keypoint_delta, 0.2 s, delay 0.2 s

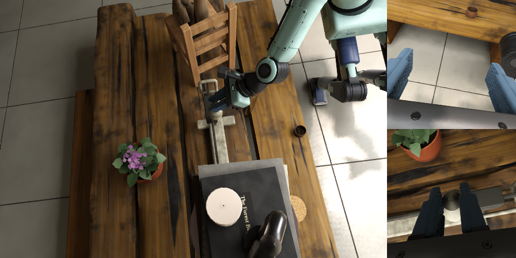R -30 796 384, -70 72 -4, -5 0 100, 23. L 692 938 366, -90 42 -14, -15 0 99, 94. Camera 1100, -11 93 35, 99 12 0

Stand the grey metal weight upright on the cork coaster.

R598529451512500476500500453 L500500500
